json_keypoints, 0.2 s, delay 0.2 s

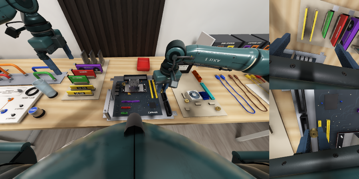R 405 -140 66, 0 0 -100, -18 98 0, 19. L 460 317 192, 0 0 -100, 100 3 0, 110. Base. Head 0 50. Camera 106 0 428, 64 0 -77, 0 -100 0
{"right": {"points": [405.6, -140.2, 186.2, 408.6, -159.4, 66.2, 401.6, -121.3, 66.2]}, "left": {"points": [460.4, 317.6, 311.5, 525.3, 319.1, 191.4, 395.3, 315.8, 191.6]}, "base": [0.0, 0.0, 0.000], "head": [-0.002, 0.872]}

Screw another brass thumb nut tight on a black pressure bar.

{"right": {"points": [426.5, -86.3, 180.7, 434.2, -101.1, 60.7, 419.6, -71.8, 60.7]}, "base": [0.1, 0.0, 0.000]}
